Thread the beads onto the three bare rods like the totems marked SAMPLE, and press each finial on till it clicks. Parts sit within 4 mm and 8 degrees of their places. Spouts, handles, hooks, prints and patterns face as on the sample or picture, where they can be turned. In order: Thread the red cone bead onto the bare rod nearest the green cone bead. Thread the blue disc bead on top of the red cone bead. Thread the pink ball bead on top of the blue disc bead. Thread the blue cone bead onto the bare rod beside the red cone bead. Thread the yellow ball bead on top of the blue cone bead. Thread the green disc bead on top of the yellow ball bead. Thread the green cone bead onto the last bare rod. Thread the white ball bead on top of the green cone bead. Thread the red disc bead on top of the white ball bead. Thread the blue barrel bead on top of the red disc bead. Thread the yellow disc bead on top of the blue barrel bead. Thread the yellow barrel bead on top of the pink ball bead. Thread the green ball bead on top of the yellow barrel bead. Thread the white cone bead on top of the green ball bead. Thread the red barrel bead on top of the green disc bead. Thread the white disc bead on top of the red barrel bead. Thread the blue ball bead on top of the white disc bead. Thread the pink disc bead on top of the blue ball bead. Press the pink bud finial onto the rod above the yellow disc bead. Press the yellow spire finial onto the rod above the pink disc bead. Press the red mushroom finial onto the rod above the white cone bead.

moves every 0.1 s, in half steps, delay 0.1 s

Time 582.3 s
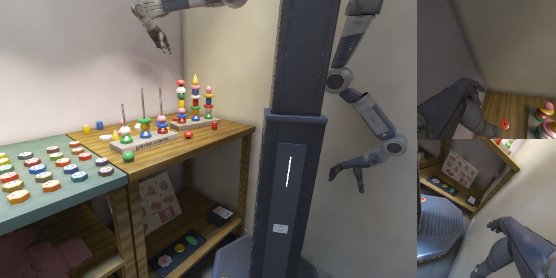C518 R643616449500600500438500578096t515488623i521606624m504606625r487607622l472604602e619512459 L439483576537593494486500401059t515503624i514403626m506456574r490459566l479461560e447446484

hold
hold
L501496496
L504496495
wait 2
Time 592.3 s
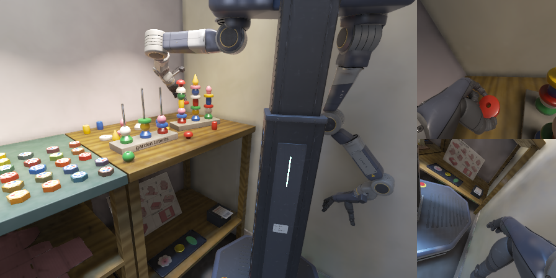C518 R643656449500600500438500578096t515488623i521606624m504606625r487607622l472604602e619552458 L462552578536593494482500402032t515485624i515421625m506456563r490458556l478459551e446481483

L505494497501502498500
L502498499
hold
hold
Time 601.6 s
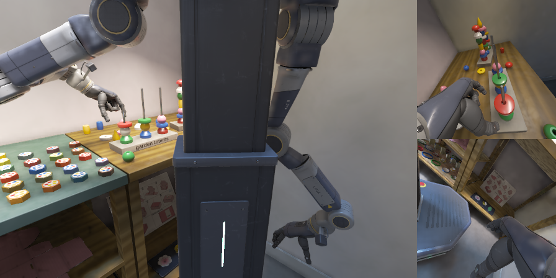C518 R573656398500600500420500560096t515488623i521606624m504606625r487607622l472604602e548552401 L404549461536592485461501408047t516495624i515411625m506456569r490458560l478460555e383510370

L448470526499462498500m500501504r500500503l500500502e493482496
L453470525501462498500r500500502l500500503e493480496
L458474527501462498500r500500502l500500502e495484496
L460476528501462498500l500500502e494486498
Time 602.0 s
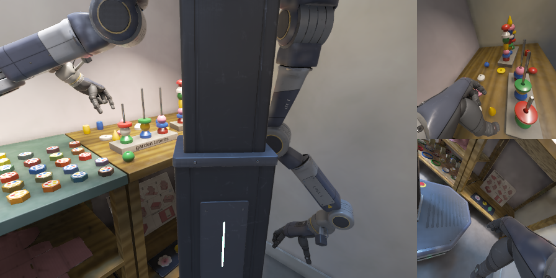C518 R573656398500600500420500560096t515488623i521606624m504606625r487607622l472604602e548552401 L393542468540591496489501401047t516496624i515411625m506457574r490459564l478460558e381506369

L462476528501462498500r500501501
L464476529501462498500r500501501
L466478529501462498500l501501501
L468480530501462498500m500500501
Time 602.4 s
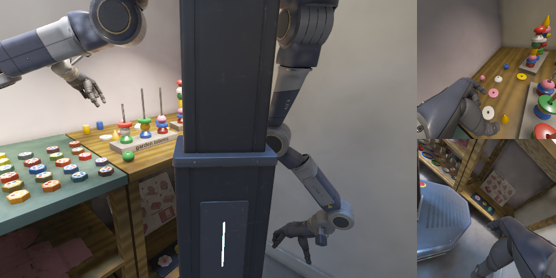C518 R573656398500600500420500560096t515488623i521606624m504606625r487607622l472604602e548552401 L385538475542591508518500402047t516496624i515411625m506457574r490460566l478460559e380503369

L470482531501462498500e491478508
L472482531502462499500e491476510
L472484531502462499500e492480514
L474486532502462499500e490478518
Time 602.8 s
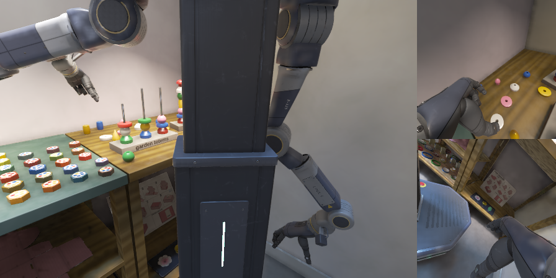C518 R573656398500600500420500560096t515488623i521606624m504606625r487607622l472604602e548552401 L377534483539590520545501411047t516496624i515411625m506457575r490460566l479461560e378499371

L473488534501462498500
L475490534501462498500
L476492537502462499500
L478498537502462499500
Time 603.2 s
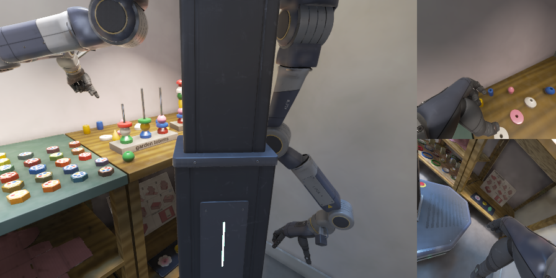C518 R573656398500600500420500560096t515488623i521606624m504606625r487607622l472604602e547552402 L371532492533589531568500427047t516496624i515411625m506457575r490460566l479461560e376494376

L480504538502462499500
L482512538502460499500
L488520538504460499500e504508549
L493528536504462499500e506510550
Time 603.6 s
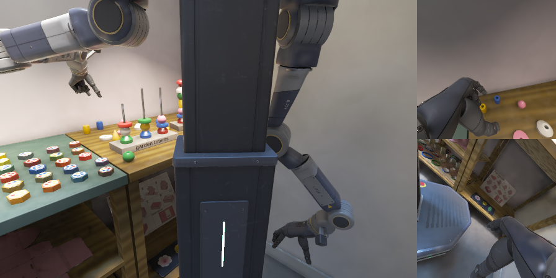C518 R573656398500600500420500560096t515488623i521606624m504606625r487607622l472604602e548552402 L366534501524588541586500450047t516496624i515411625m506457575r490460566l479461560e376494386

L496534532502462499500
L499540529502460499500
L504544526504460499500
L505546525504462501500
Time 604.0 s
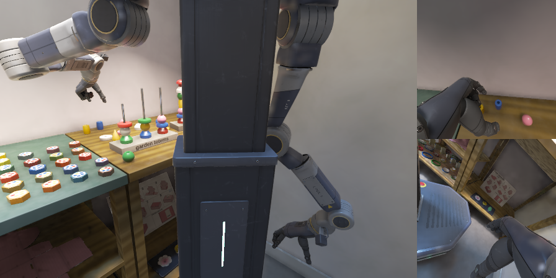C518 R573656398500600500420500560096t515488623i521606624m504606625r487607622l472604602e548552401 L365542509512587548597500477047t516496624i515411625m506457575r490460566l479461560e378498397

L503548524502462501500e526522560
L503550524502462499500e529520563
L497552524502462501500e536522567
L489554528504462501500e541518571
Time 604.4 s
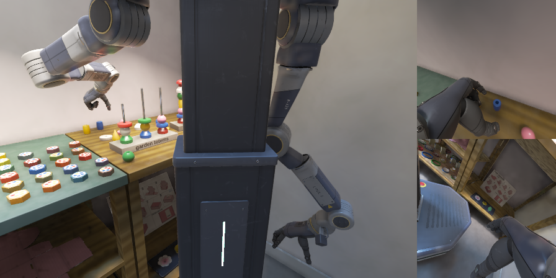C518 R573656398500600500420500560096t515488623i521606624m504606625r487607622l472604602e548552401 L364554514498586551600500505047t516496624i515411625m506457575r490460566l479461560e384504410

L481550530504464501500
L473544527502466501500
L473532521502474501500
L479522513502482501500
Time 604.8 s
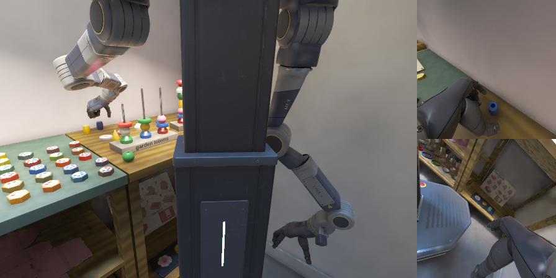C518 R573656398500600500420500560096t515488623i521606624m504606625r487607622l472604602e548552401 L359565521484585550595500531047t516496624i515411625m506457575r490460566l479461560e394507425

L490508505
L498500499
hold
hold
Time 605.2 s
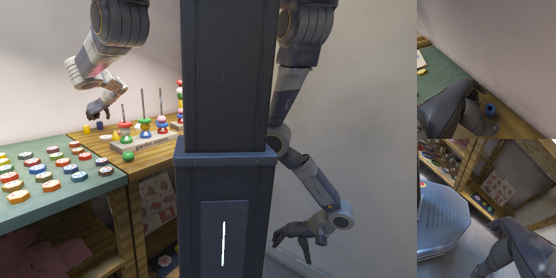C518 R573656398500600500420500560096t515488623i521606624m504606625r487607622l472604602e548552401 L356567522481585550593500536047t516496624i515411625m506457575r490460566l479461560e398507430

L499516502500498500500t499495500i500504500
L499532504t499487500i500512500
L501534502
L502526499499500502500t500489500i500512500
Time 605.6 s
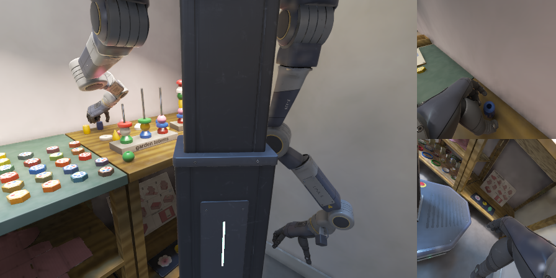C518 R573656398500600500420500560096t515488623i521606624m504606625r487607622l472604602e548552401 L356572523481585549593500537036t515488624i515418626m506457575r490460566l479461560e401508432

L502516499t500491500i500512500
L501510496t500492500i500512500
Lt500491500
L502500499t500491500i500506500
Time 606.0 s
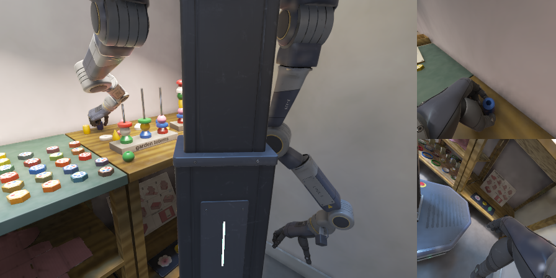C518 R573656398500600500420500560096t515488623i521606624m504606625r487607622l472604602e548552401 L356575523480585549593501537018t515477624i515432626m507457575r490460566l479461560e403510434

Lt501499500i501504499m500500499
Lt501495498i502510497m500500497r500500498l500500498
Lt501490497i502516495r500500497
Lt501487496i502513496m500500497l501500497
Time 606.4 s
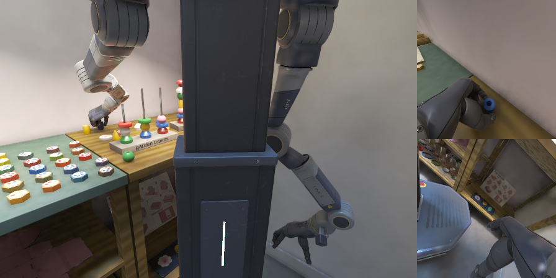C518 R573656398500600500420500560096t515488623i521606624m504606625r487607622l472604602e548552401 L356575523480585549593501537016t515477624i516435625m507457573r490460565l479461559e404510434

L501494498t501485496i501514496m500500497r500500497l501499497
L501480496500502500500m500500497r500500497
L501462496500506500500m500500497l500500498
L504444495500516500500i502514496m500500497r500500497l500500498e457482464
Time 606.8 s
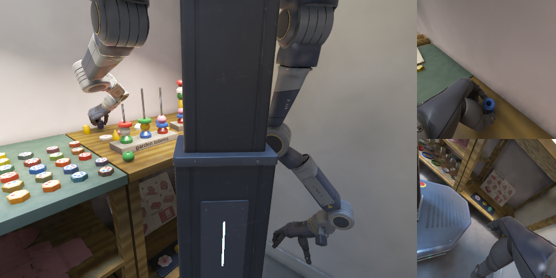C518 R573656398500600500420500560096t515488623i521606624m504606625r487607622l472604602e548552401 L356573523481585549593500536015t515476624i515435625m507457569r490460561l479460555e402510433

L509434490500528500500e443482447
L518438481500534500500t501486497m500500497r500499497l500499498e443488432
L532446472500536500500e451494427
L539456468500538500500m500500497l500499498e458496425
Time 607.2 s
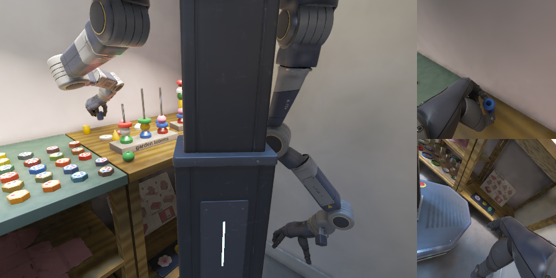C518 R573656398500600500420500560096t515488623i521606624m504606625r487607622l472604602e548552401 L359560520491585552599501516015t515476624i515435625m507457566r490459558l479460553e391507422

L543466467502540501500m500499498r499499498e465498429
L543472467500540500500e472498433
L543476469501538498500e477494439
L541480469501538498500m500499499r500498499l500499499
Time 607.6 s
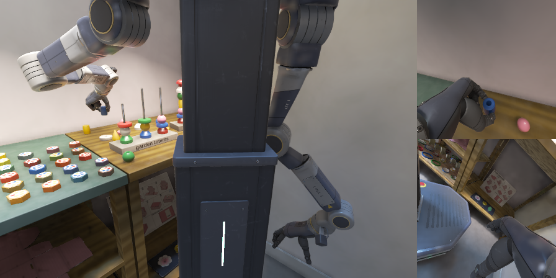C518 R573656398500600500420500560096t515488623i521606624m504606625r487607622l472604602e548552401 L369553513506585552599501487016t515476624i515435625m507456563r490459556l478459551e383506406

L539480468500538500500
L538482470500538500500
L538482470500538500500e487480454
L538482470500538500500e486472456
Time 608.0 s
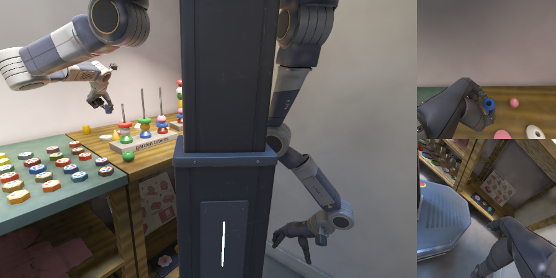C518 R573656398500600500420500560096t515488623i521606624m504606625r487607622l472604602e548552401 L378550507521585548591501459016t515476624i515435625m507455563r490457556l478458551e380504394

L536482471500538500500e487468460
L536484471501538498500e488466465
L536484471501538498500e489464467
L537484469500538500500e492464472
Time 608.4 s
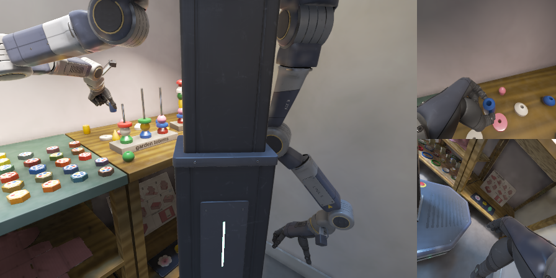C518 R573656398500600500420500560096t515488623i521606624m504606625r487607622l472604602e548552401 L386547500534585541576500435016t515476624i515435625m507455562r490457556l478458551e377498385

L537484469500538500500e492460477
L536482471500538500500e496472480
L536482471500538500500e499486483
L538482470500540500500
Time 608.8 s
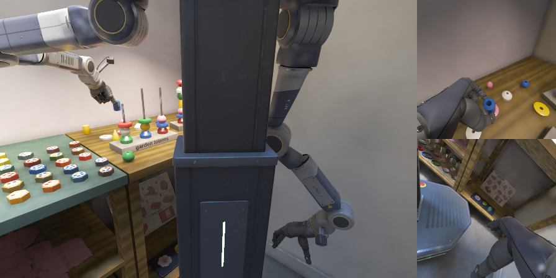C518 R573656398500600500420500560096t515488623i521606624m504606625r487607622l472604602e548552401 L394543494544585529554501416016t515476624i515435625m507455562r490457556l478458551e375490379

L537482469500540500500
L537482469500538500500
L535482467500538500500
L536480465500540500500
